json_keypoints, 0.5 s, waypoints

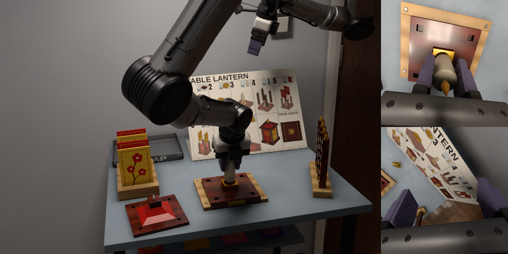R 364 -240 369, 34 -3 -94, 32 -94 14, 94. L 252 99 99, 25 -21 -95, -65 -76 0, 31. Base. Camera -301 895 593, 61 -70 -36, -77 -64 -6
{"right": {"points": [322.8, -236.9, 481.6, 345.6, -186.7, 360.7, 381.9, -293.6, 377.0]}, "left": {"points": [222.6, 124.2, 212.5, 236.1, 79.6, 99.0, 268.9, 118.4, 99.1]}, "base": [0.0, 0.0, 0.000]}

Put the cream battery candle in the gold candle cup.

{"right": {"points": [323.6, -236.7, 481.9, 345.6, -186.4, 360.9, 381.8, -293.3, 376.8]}, "left": {"points": [223.1, 123.7, 203.2, 246.3, 90.9, 89.7, 259.3, 106.1, 89.7]}, "base": [-0.1, -0.1, 0.000]}
